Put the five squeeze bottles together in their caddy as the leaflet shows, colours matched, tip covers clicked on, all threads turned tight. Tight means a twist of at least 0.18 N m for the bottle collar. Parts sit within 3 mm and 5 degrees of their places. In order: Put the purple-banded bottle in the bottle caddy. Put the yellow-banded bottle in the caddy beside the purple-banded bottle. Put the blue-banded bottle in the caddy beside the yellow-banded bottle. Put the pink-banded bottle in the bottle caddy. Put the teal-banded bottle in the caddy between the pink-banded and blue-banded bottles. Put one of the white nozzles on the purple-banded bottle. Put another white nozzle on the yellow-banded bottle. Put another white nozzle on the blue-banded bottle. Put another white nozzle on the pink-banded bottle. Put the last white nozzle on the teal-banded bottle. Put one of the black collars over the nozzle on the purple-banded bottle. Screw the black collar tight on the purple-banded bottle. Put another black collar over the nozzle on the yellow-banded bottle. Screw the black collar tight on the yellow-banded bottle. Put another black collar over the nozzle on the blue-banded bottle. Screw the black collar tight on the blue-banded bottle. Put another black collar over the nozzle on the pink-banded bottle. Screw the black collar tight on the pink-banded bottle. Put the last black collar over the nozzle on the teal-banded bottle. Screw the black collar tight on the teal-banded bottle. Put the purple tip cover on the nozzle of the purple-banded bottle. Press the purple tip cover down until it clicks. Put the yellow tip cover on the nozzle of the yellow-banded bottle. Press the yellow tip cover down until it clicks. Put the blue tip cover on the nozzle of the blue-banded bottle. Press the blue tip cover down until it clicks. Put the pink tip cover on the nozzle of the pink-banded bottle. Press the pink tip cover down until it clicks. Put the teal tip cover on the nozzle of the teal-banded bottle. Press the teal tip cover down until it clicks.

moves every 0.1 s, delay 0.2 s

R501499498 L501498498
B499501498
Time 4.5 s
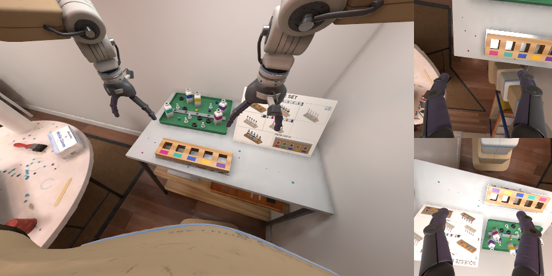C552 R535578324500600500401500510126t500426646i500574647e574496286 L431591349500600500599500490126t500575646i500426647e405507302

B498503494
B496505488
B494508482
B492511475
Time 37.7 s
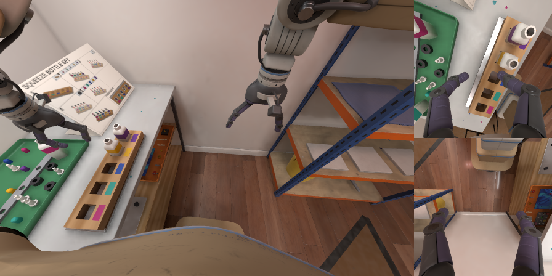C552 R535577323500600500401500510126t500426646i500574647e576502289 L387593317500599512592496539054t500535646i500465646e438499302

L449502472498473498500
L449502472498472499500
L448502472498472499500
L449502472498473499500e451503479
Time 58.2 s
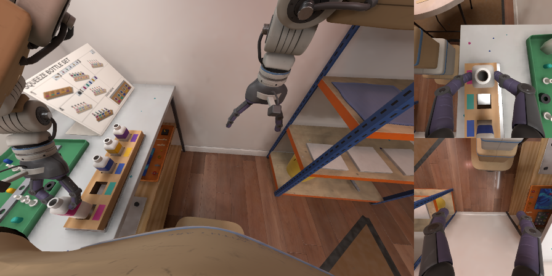C552 R535577323500600500401500511126t500426646i500574647e576502289 L404600272496586449400498504035t500526646i500475646e450502302

L501517499e494512508
L500515499e495511507
L500511499
L500506499
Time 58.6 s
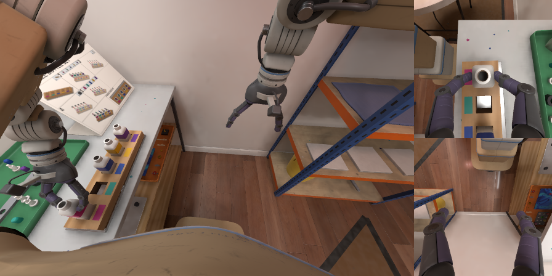C552 R535577323500600500401500511126t500426646i500574647e576502289 L404608272496586449400498504035t500526646i500475646e448508305

L501503498
hold
hold
hold
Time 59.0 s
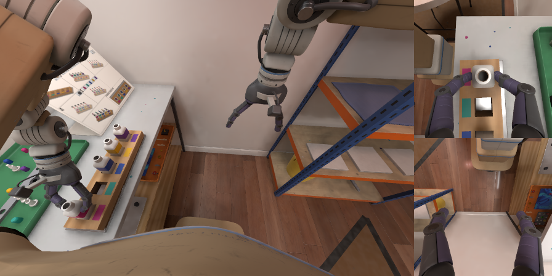C552 R535577323500600500401500511126t500426646i500574647e576502289 L404610272496586449400498504035t500526646i500475646e447509306

L500491499
L500481499
L501475498
L501477498500500501500
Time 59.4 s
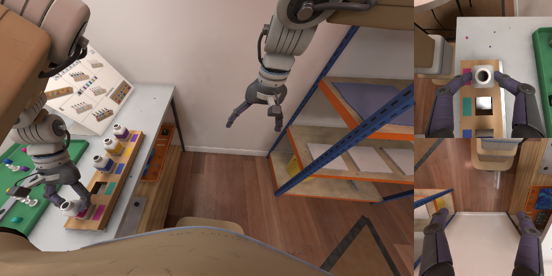C552 R535577323500600500401500510126t500426646i500574647e576502289 L404607272496586449400498504035t500526646i500475646e447508305

L501483498
L501489499
L500494499
hold
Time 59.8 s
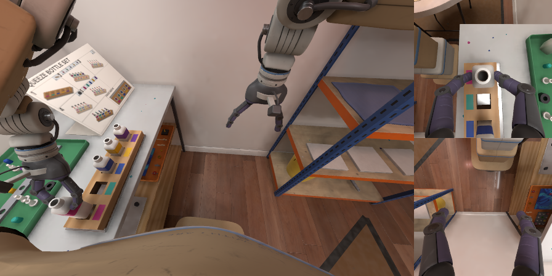C552 R535577323500600500401500511126t500426646i500574647e576502289 L404599272496586449400498504035t500526646i500475646e451502301

hold
hold
L501503499
L501507499500500499500
L501513499
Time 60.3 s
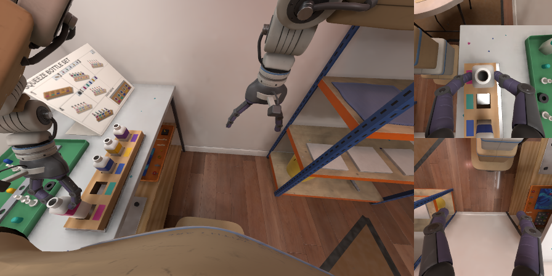C552 R535577323500600500401500510126t500426646i500574647e576502289 L404599272496586449400498504035t500526646i500475646e451501301

L500518498
L500518499e494512509
L501514499e494509506
L501510499
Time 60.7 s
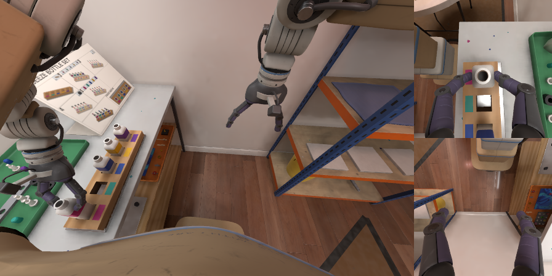C552 R535577323500600500401500511126t500426646i500574647e576502289 L404605272497586449400499504035t500526646i500475646e449506304

L501507499
hold
hold
L500499499
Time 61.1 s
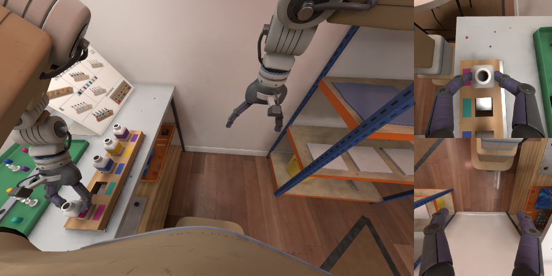C552 R535577323500600500401500511126t500426646i500574647e576502289 L404610272496586449400498504035t500527646i500475646e447509306

hold
Lt500483494i500523493
hold
hold
hold
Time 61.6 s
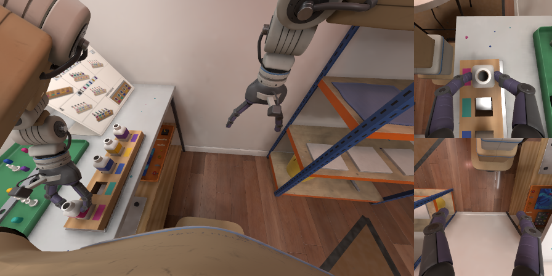C552 R535577323500600500401500511126t500426646i500574647e576502289 L404610272497586449400499504035t500526646i500475646e447509306

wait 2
Lt500484495i500522493
Lt500492498i500511498
Lt500501500i500500501
Lt500502500i500498500
Lt500503500i500497500
hold
Lt500501500
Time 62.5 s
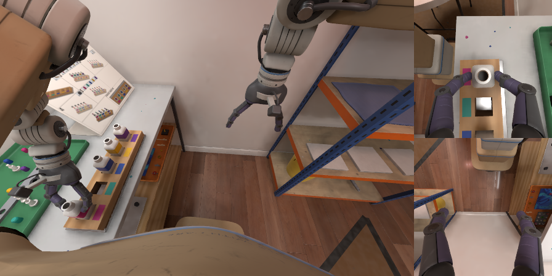C552 R535577323500600500401500511126t500426646i500574647e576502289 L404610272497586449400499504040t500529646i500472647e447509306

L501490498t500506500i500494500
L501477498i500494500
L496464497501503499500
L487456493503508498500
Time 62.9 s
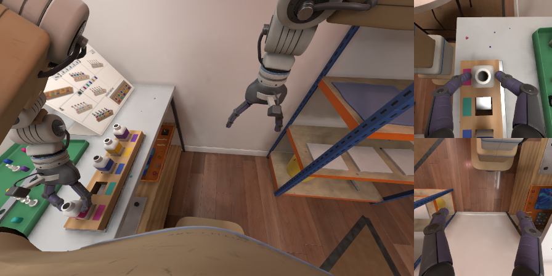C552 R535577323500600500401500511126t500426646i500574647e576502289 L404606272497586449400499504050t500534646i500467647e448506304

L472467488505513496500
L454488482506517495500i500499500e466489501
L442501478506519496500e448497507
L438506476506519497500e440500506
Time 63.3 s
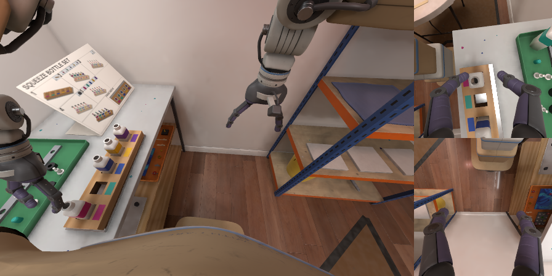C552 R535577323500600500401500510126t500426646i500574647e575502289 L395593269494589455402502518054t500535646i500465647e448497299

L438506476507520498500
L439505476507520499500
L442504476506519500500
L445504477505519500500
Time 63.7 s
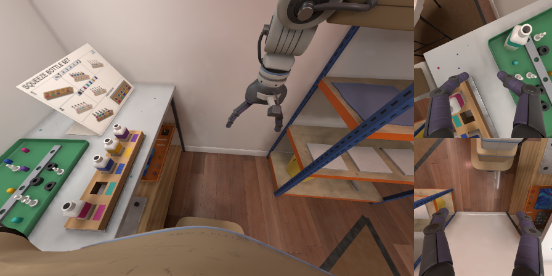C552 R535577323500600500401500511126t500426646i500574647e576502289 L369596260489594467411505545054t500536646i500465647e423496300

L453504481504516501500
L462503485504513502500
L474502489503509501500
L484500493501506501500e486501490
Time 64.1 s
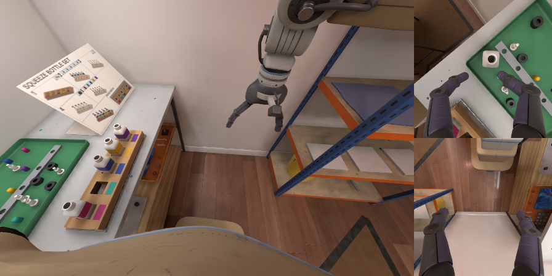C552 R535577323500600500401500510126t500426646i500574647e577502290 L346599252483596478426502567054t500536646i500465647e396498291

L492499496e494500495
L497498497501501501500
L499499498
L500499499
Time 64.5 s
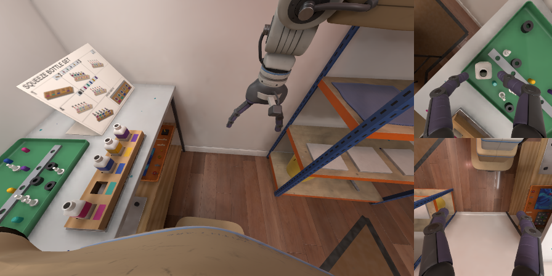C552 R536577323500600500401500511126t500426646i500574647e577502290 L341599250481596480429501571054t500536646i500465647e392498288

hold
hold
L501500499
L501508498
L501516498499500501500
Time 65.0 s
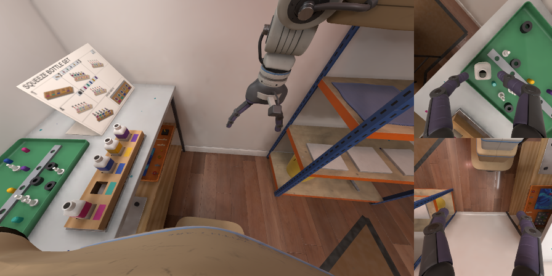C552 R535577323500600500401500511126t500426646i500574647e577502289 L341600250481596481430500571054t500536646i500465647e391498288

L500520499
L501522499t500495500i500505500
L501517499
L501512499i500505500
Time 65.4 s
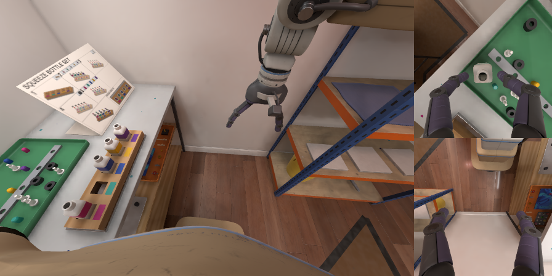C552 R535577323500600500401500510126t500426646i500574647e577502290 L341606250480596480430500571054t500536646i500465647e389503289

L501505499t500495500i500505500
Li500505500
Lt500496500i500505500
Lt500500501i500501500
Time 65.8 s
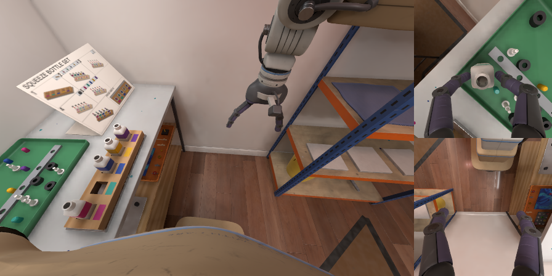C552 R535577323500600500401500511126t500426646i500574647e577502289 L341612250480596480430500571044t500530646i500470647e386507289

L501499499t500494499i500509498
Lt500488496i500518494
L502497499t500483494i500525491
L504486500500499500500
L509475504501497500500t500484495i500524492
L524472514501492499500
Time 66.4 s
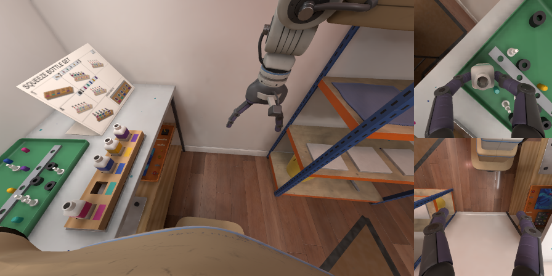C552 R535577323500600500401500510126t500426646i500574647e577502289 L341610250480596480429500571036t500526645i500474646e388505290

L539473523501488499500t500484495
L547475528501486499500e552477513
L549477529501486499500e555479509
L551477530501485499500e559481506
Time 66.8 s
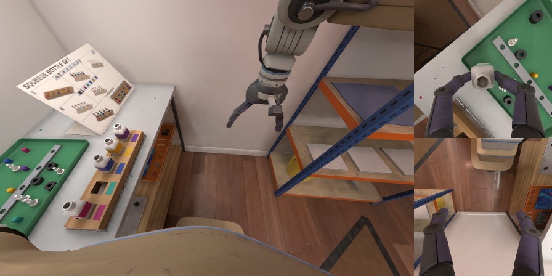C552 R536577323500600500401500510126t500426646i500574647e577502289 L353600257483596479421499561035t500526645i500474646e399498293

L550478530500485498500e558484501
L551478531500485498500e558486495
L551477531500485499500e556488489
L552478531500484499500
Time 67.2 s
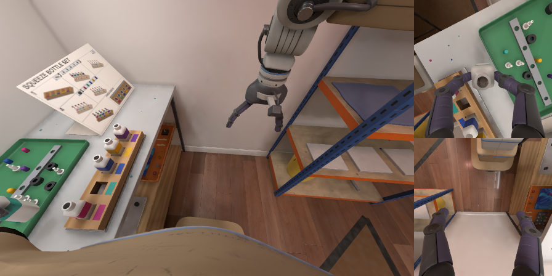C552 R535577323500600500401500511126t500426646i500574647e576502289 L373591271488597477410499543035t500526645i500474646e424490296

L549484529500485498500
L542504525499486498500
L533524520499486499500
L524532515500488499500
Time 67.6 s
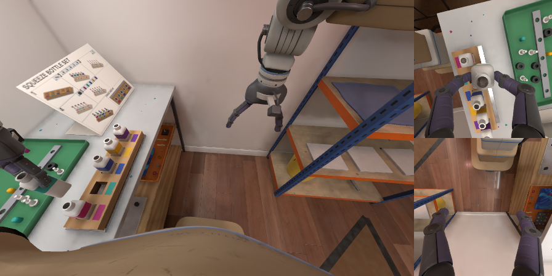C552 R535577323500600500401500511126t500426646i500574647e576502289 L394584284493597475403499522035t500526645i500474646e446486290

L516528509500491499500
L511519505500494499500
L506510502
L504505500501499500500
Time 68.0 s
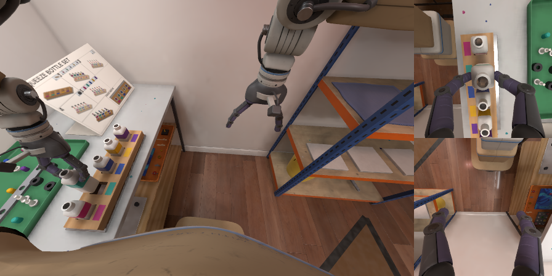C552 R535577323500600500401500511126t500426646i500574647e576502289 L404597290498596472400500506035t500526645i500474646e448494296

L502501499501499500500
L501499499e496498499
hold
hold
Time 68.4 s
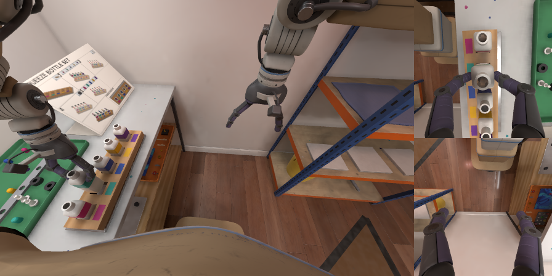C552 R535577323500600500401500511126t500426646i500574647e576502289 L405599290499596473400500504035t500526645i500474646e447494297

hold
L500504499
L500510500
L500515500
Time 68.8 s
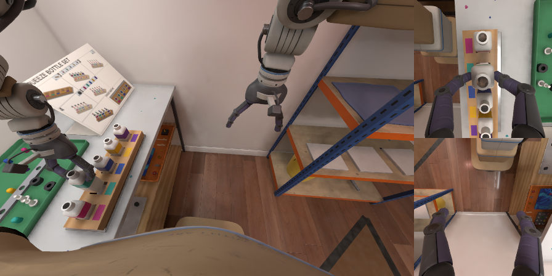C552 R535577323500600500401500511126t500426646i500574647e576502289 L405599290499596473400500504035t500526645i500474646e447494297

L500518499
L501518499
L501514499
L501509498
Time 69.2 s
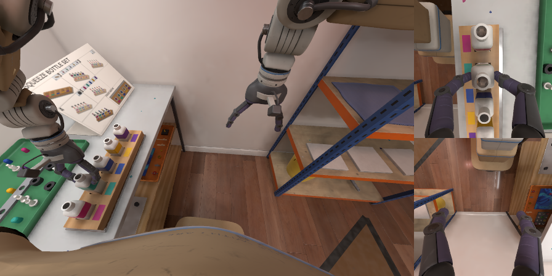C552 R535577323500600500401500511126t500426646i500574647e576502289 L405608291499596473400500504035t500526645i500474646e445500302

L500506498
L500503499
hold
hold
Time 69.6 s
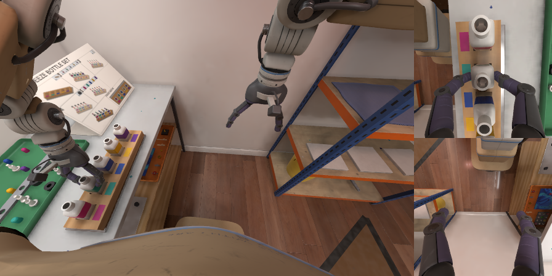C552 R535577323500600500401500511126t500426646i500574647e576502289 L404611291499596473400500504035t500526645i500474646e444503303

hold
L500499499
hold
hold
hold
hold
L500499499
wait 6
Lt500487496i500520494
Lt500495499i500508499
Lt500501500i500499500
Lt500503500i500497500
hold
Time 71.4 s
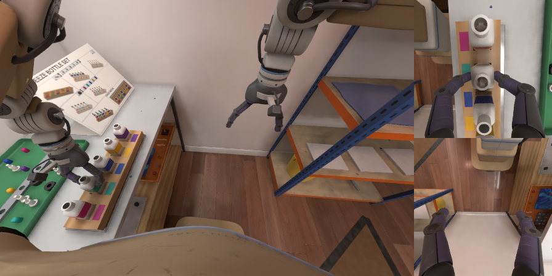C552 R535577323500600500401500511126t500426646i500574647e576502289 L404610291499596473400500504038t500527646i500473647e444502303

hold
L501497499t500504500i500496500
L501486498t500505500
L501473498
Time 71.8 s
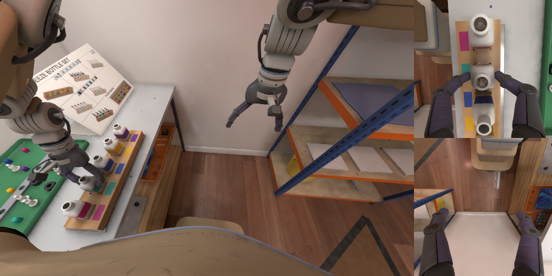C552 R535577323500600500401500511126t500426646i500574647e576502289 L405610291499596473400500504043t500530645i500470646e444502303

L500458499501503499500
L496450500502507498500
L479468506504513497500
L458496513506519495500t500496500i500504500e461498507
